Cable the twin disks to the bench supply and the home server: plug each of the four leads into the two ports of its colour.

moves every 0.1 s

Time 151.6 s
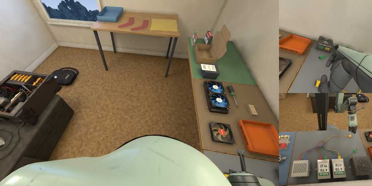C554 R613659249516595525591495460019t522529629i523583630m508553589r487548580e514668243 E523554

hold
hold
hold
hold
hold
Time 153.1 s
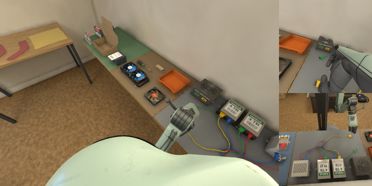C554 R556660332490595528588495547019t522529629i523583630m508553589r487548580e499668250 E471554

E419500
hold
hold
hold
hold
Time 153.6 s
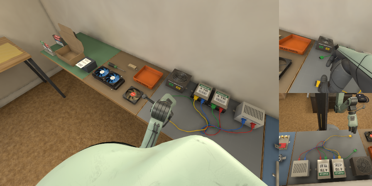C554 R533660342484595525576495565019t522529629i523583630m508553589r487548580e495668250 E458554

hold
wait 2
R497510500
R494520500500499500500
R491527501500498500500
R490530501
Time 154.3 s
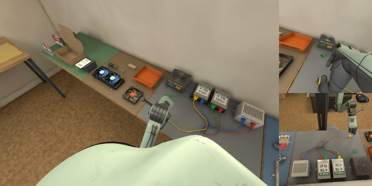C554 R530667343484596524575496566019t522529629i523583630m508553589r487548580e492668244 E458554

R490532501500498500500
R491531500
R492527500501499500500
R494520500501499500500
R497511500
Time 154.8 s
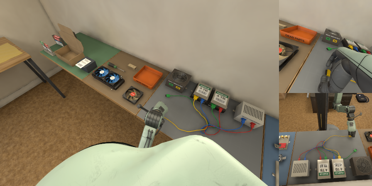C554 R526682343483596524573496568019t522529629i523583630m508553589r487548580e488668233 E458554

hold
hold
hold
R503493496
R507486492
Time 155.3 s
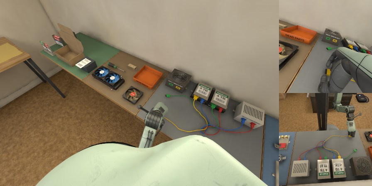C554 R527681342483595525573495568019t522529629i523583630m508553589r487548580e487668233 E458554

R510481490
R512479489
R510481490
R507486492
R504493496
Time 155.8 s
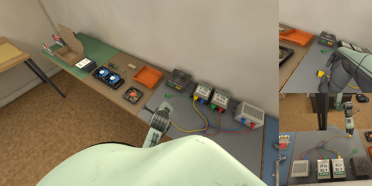C554 R531672337483595525573495568019t522529629i523583630m508553589r487548580e488668236 E458554

hold
hold
hold
R503507501500498500500
R507514502500495500500
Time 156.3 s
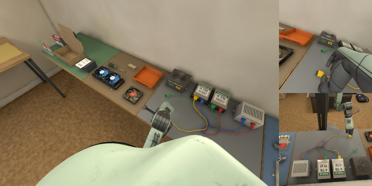C554 R533674337482595524571496570019t522529629i523583630m508553589r487548580e488668236 E458554

R511519503500493500500
R512521504500493500500
R510518504500494500500
R507513502500496500500
R504506501
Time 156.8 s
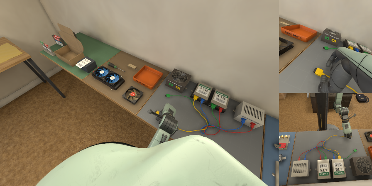C554 R537683338479595522563496577019t522529629i523583630m508553589r487548580e488668237 E458554

R501502500
R500500500501500499500
hold
R500500500500500500500
hold
R499501500
R495504503
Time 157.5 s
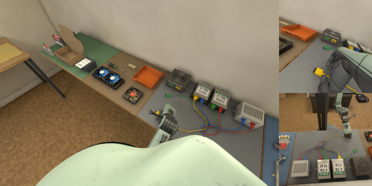C554 R537683338480595522563495577019t522529629i523583630m508553589r487548580e488668237 E458554

R492508506
R494510505
R497511502
R499510500
R500507500
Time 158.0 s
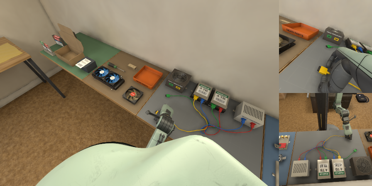C554 R535688340480595522563495577019t522529628i523583630m508553589r487548580e487668235 E458554

R500505500
hold
hold
Rt499502501i500497500
Rt499504501i500495500
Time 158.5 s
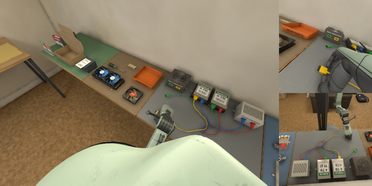C554 R535688341480595522563496577019t523530628i523582630m508553589r487548580e487668235 E458554

hold
Rt499504501i500495500
Ri500495501
Ri500495500
Rt499504501i500495500
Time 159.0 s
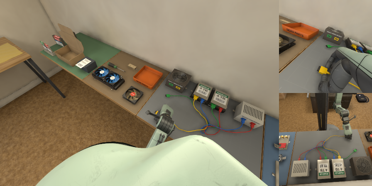C554 R535688341480595522563496577012t523532628i524575631m508553589r487548580e487668235 E458554

Rt499505501i501494500
Rt499502500i500498499
Rt500508497i502493495m500500497r500500497
Rt501514494i503487492m500500496r500500496
Rt501515494i503485492m500500496
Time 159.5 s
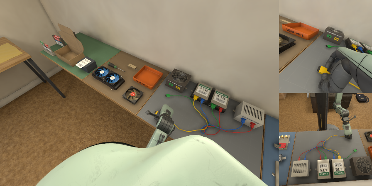C554 R535688340480595522563496577008t524535628i525573631m508553586r487548576e487668235 E458554

R500500501t500515494i502483491m500500496r500500497
R500493501m500500496r500500497
R502483504500502500500m500500496r500500497
R505473507500505500500t501511495i503487493m500500496r500501497
R509466513501511501500t500506497i502491496m500500496r500501497
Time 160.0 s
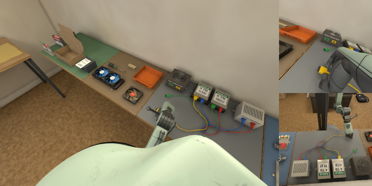C554 R537680343481595523568496573008t523536629i524573631m508553580r487549572e489668239 E458554

R514459521501518502500t500507497i502490495m500500497r500501497
R515463523501523502500t500509496i502488494m500501497r500501497
R513477520502525502500t500511495i502486493
R510490517502526501500t501512494i503485492r500501498
R508497514502527501500t501514493i503484491r500502499
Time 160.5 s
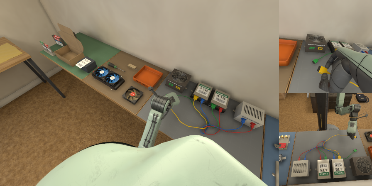C554 R544666354490594533593497536009t523536629i524573631m508554576r487551568e497667255 E458554

R508500514503527501500t501515493i503483491
R508501514503527501500
R508501513502527501500
R508501513502527500500
R509503515503527500500
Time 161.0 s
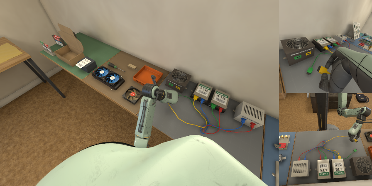C554 R550667361508592539599498484009t523536629i524573631m508554576r487552567e497665268 E458554

R510506518503526500500
R512513522502524500500
R515521525502520499500
R517526526501517499500
R517522527501513500500
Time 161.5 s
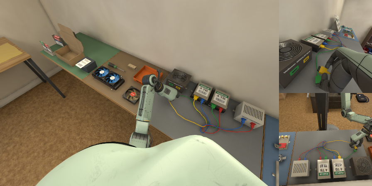C554 R558677374524590535585498447009t523536629i524573631m508554576r487552567e500658285 E458554

R517516527501509500500
R515509523501505500500
R511503517501501500500
R506500509
Rt501514493i503484491
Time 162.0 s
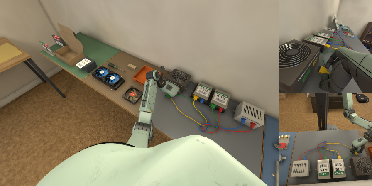C554 R565680383526590535581499441009t523536629i524573631m508554576r487552567e503651296 E458554

R500499500t500509496i502488494m500501499
Rt500505497i502491496r499500499
hold
R496498494
R490494486
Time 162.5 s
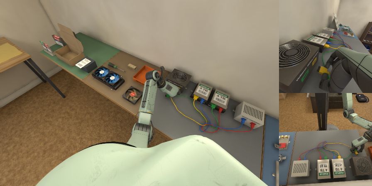C554 R563680381526590535581499442009t523536629i524573631m508555575r486552567e503652295 E458554

R484488480
R479482478t500506497i501490495r500500501
R481482482t501508496i502489494
R486487488t501510496i502487494
R493493494t501511495i503486493
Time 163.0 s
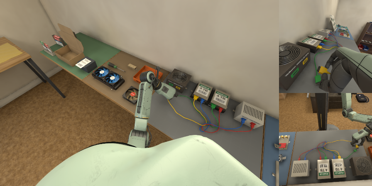C554 R554672372526590536581499442009t523536629i524573631m508555575r486552567e499656289 E458554

R497498498
Rt501507497i502490495r500500499
R500500500t500506497i500491495
hold
R497498498
